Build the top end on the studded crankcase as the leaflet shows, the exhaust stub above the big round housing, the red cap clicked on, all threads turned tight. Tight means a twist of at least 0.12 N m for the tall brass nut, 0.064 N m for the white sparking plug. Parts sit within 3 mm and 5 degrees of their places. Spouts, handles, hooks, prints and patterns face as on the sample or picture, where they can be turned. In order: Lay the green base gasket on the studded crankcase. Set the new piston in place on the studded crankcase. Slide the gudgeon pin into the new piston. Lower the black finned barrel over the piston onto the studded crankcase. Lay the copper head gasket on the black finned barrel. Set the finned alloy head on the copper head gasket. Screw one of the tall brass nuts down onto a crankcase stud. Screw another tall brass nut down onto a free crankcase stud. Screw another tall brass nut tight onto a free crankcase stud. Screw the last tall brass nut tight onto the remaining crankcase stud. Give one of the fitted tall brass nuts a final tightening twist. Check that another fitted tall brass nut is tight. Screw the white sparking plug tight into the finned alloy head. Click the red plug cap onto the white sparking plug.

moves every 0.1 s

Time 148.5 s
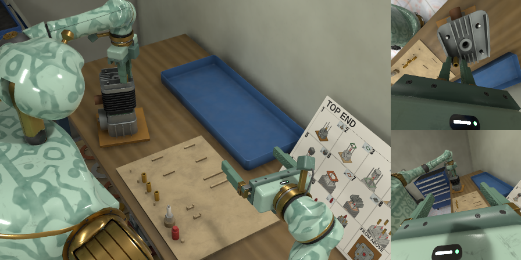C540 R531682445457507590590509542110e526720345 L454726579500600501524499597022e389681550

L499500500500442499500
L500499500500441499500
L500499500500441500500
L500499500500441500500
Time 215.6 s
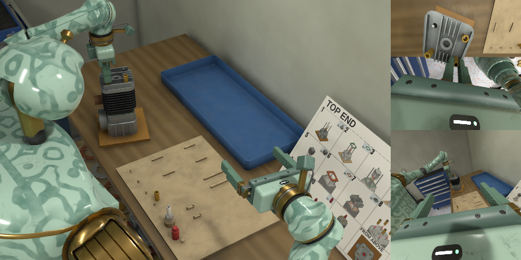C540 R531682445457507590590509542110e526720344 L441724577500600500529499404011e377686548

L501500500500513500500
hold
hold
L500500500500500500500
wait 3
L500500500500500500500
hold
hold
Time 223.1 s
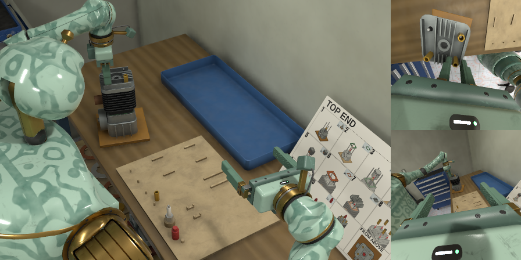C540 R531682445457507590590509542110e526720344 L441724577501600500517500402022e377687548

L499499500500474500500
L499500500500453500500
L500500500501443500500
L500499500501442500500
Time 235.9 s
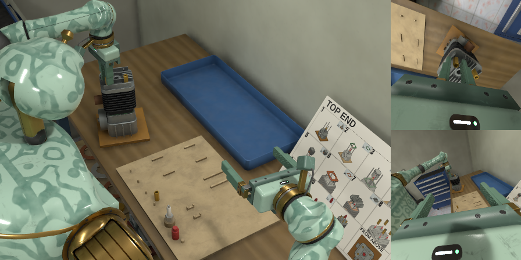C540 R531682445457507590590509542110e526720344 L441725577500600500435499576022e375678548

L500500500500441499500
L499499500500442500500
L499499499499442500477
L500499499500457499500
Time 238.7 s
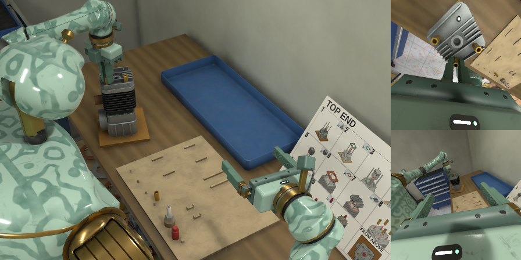C540 R531682445457507590590509542110e526720344 L441725577501600500571499429011e375684548

L499500498501558500500
L499500498501543500500
L499500499500520500500
hold
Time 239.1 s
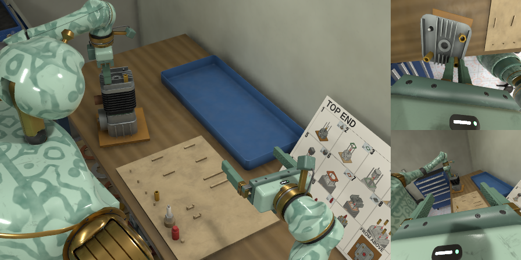C540 R531682445457507590590509542110e526720344 L441725577501600500518499402011e376686548

hold
L499499500500500500500
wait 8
L499499500500500500510
hold
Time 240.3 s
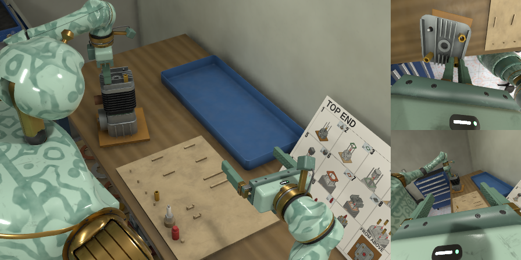C540 R531682445457507590590509542110e526720344 L441725577501600500517499402014e376686548

hold
L500500499
L501500499500493500500
L500500499501471500500
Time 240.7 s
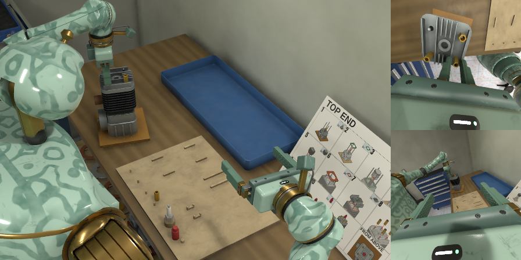C540 R531682445457507590590509542110e526720345 L441725577501600500521499402021e376686548

L499500499501451500500
L499500499500442499500
L500500500500441499500
L500500500500441500500
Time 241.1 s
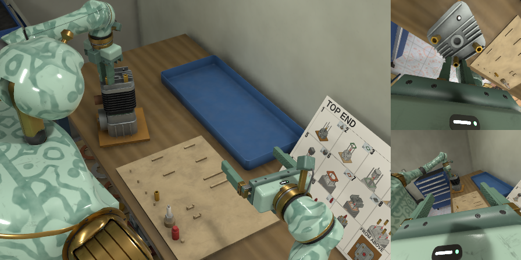C540 R531682445457507590590509542110e526720344 L441725577501600501584499446021e375684548

L500499500500441500500
L500499499500441500500
L500499499500441500500
L500499500500441499500
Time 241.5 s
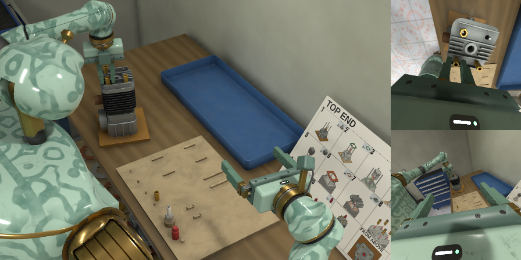C540 R531682445457507590590509542110e526720344 L441725576500600501596499530021e375682548

L500499500500441499500
L499500500500441500500
L499500500500440500500
L500500500500440500500
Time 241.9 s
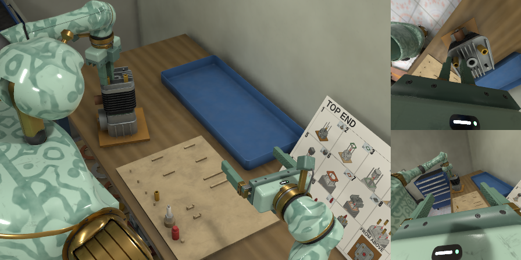C540 R531682445457507590590509542110e526720344 L441725577500600501539499592021e375680548

L500499499499441499500
L500499499500441499500
L499500500500441500500
L500500500500441500500
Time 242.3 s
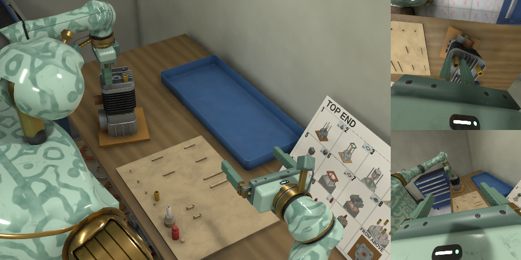C540 R531682445457507590590509542110e526720344 L441725577500600501454500589021e375678548

L501499500500442500500
L500499500500441499500
L499499500500441499500
L499500499499441500500
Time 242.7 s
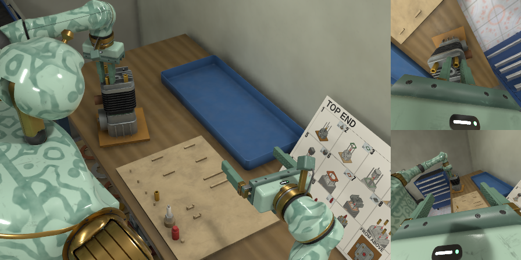C540 R531682445457507590590509542110e526720344 L441725577500600500402500522021e374676548

L500500499499441500500
L500500500500441500500
L499499500501448500478
L499499500501470499500
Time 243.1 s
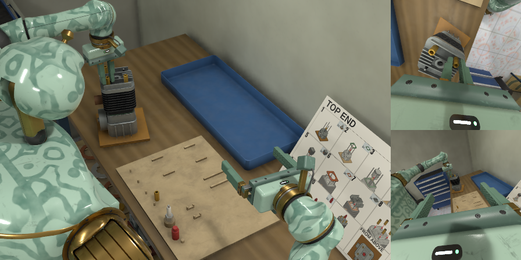C540 R531682445457507590590509542110e526720344 L441726577500600500418500442012e374675548

hold
L500499499500499500500
L500499499500507500500
L500499499500529499500e500498500
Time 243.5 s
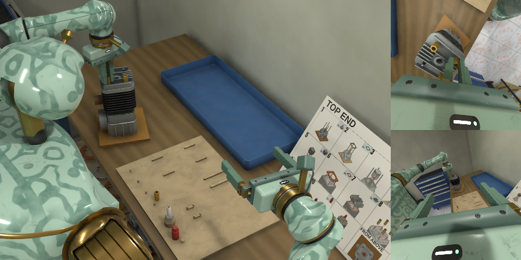C540 R531682445457507590590509542110e526720344 L441726577500600500421500438012e374675548

L500499499500550500500
L500499499500558500500
L500499499500559500500
L500499499500559500500
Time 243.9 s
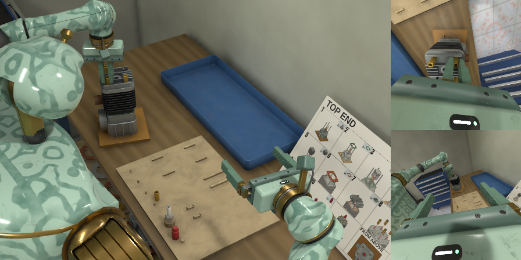C540 R531682445457507590590509542110e526720344 L441726577500600500400500501012e374676548

L500499499500559500500
L500499499500559500500
L500499499500559500500
L500499499500559500500
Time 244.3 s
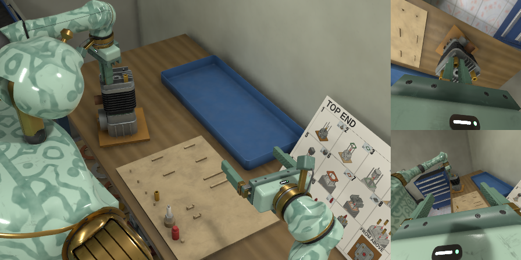C540 R531682445457507590590509542110e526720344 L441726577500600500445500584012e375678548

L500499499500560500500
L500499499500559500500
L500499499500559500500
L500499499500559500500
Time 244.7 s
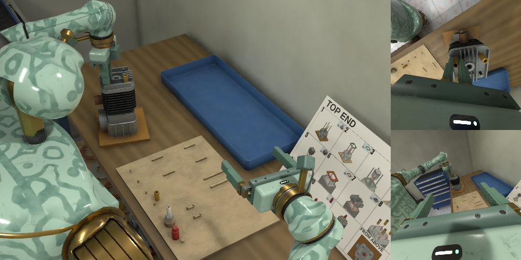C540 R531682445457507590590509542110e526720344 L441726577501600500529500596012e375680548

L500499499501559500500e499500500
L500499499501559500500
L500499499501559500500
L500499499501559500500
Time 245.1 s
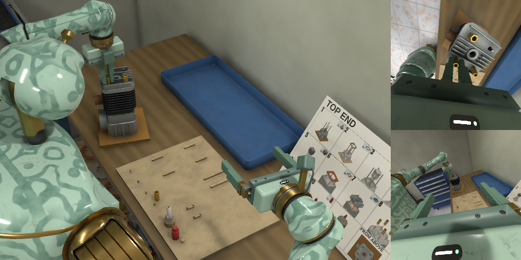C540 R531682445457507590590509542110e526720344 L441726577501600500587499549012e375681548

L500499499501559500500
L500499499501559500500
L500499499501559500500
L500499499501560500500
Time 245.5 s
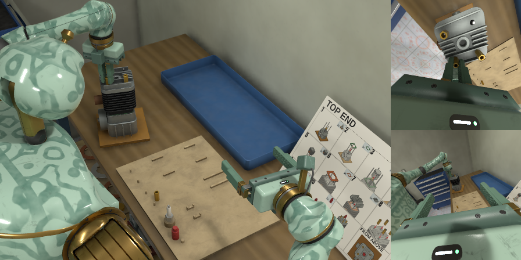C540 R531682445457507590590509542110e526720344 L441726577501600500589499455012e375683548

L500499499501559500500
L500499499501559500500
L500499499501551500500
L500499499500530500500
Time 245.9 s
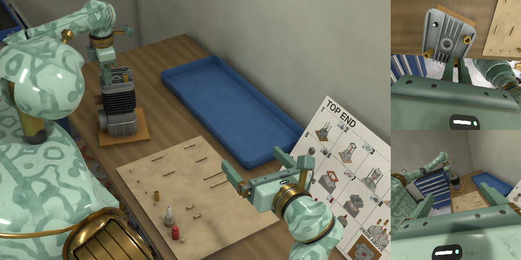C540 R531682445457507590590509542110e526720344 L441726577501600500527500404012e376686548

L500499499500510500500
hold
hold
L500499499500500499510
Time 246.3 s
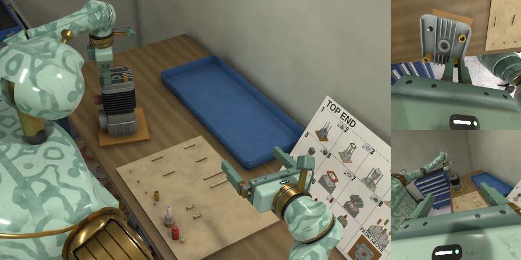C540 R531682445457507590590509542110e526720344 L441725577501600500518500402012e376686548

hold
L499500499
hold
L499500500500493500500
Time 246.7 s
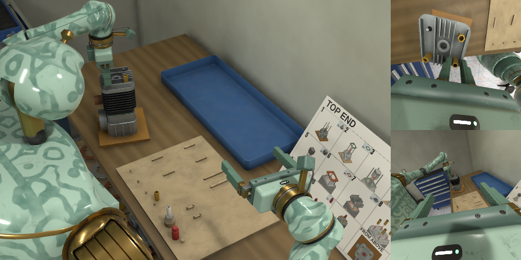C540 R531682445457507590590509542110e526720344 L441726576501600500518500402022e376686548

L499499500500473500500
L499499500500454500500
L499499500500446500500
L500500500500445500500
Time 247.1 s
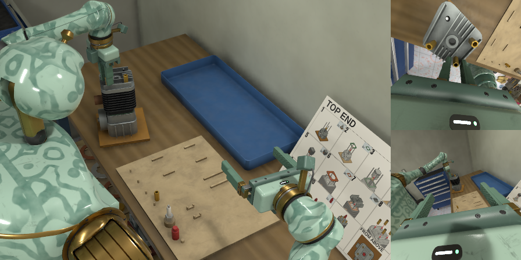C540 R531682445457507590590509542110e526720344 L440726577501600500568499427022e375685548

L500499500500445500500
L500499499500445500500
L500500499500446500500
L500500500500445500500
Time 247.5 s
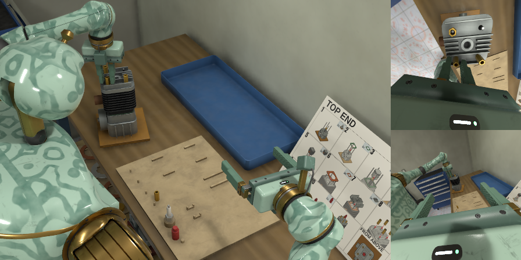C540 R531682445457507590590509542110e526720344 L441725576501600501599499488022e375682548

L500499500499444500500
L499499500499445500500
L499499500500445500500
L500500499500445500500
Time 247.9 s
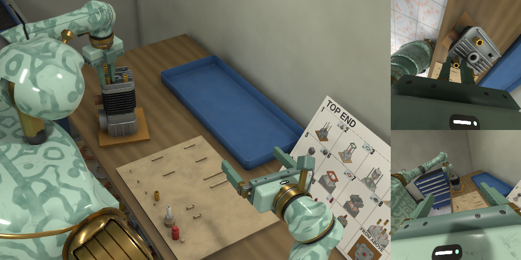C540 R531682445457507590590509542110e526720344 L441726577500600500577500564022e375681548

L500500499500445500500
L500500500500445500500
L500499500500445499500
L500499500500445499500
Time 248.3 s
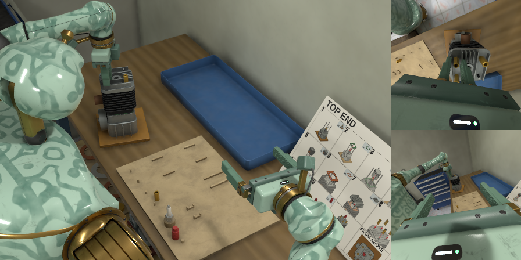C540 R531682445457507590590509542110e526720344 L441726577501600500496500600022e374679548

L499500500500445500500
L500499500500451500478
L500499499500472500500
L500499499500491500500
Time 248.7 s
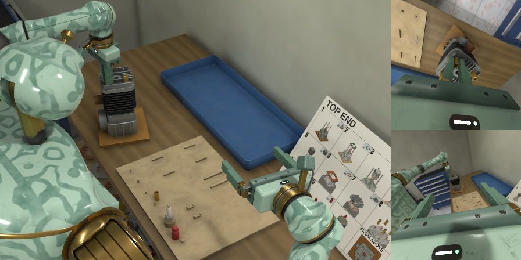C540 R531682445457507590590509542110e526720345 L441726577500600501436500577012e374678548

hold
L500499499500507500500
L500499499500527500500
L500499499500546500500
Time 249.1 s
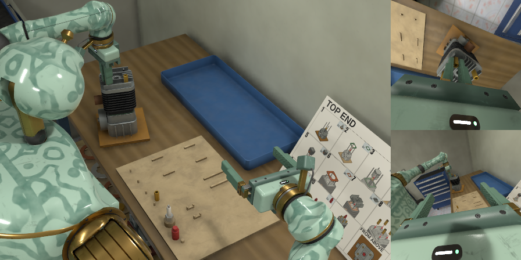C540 R531682445457507590590509542110e526720345 L441726577501600500449500586012e374678548

L500500499500554500500
L500500499500555500500
L500500499500555500500e500501500
L500500498500556500500
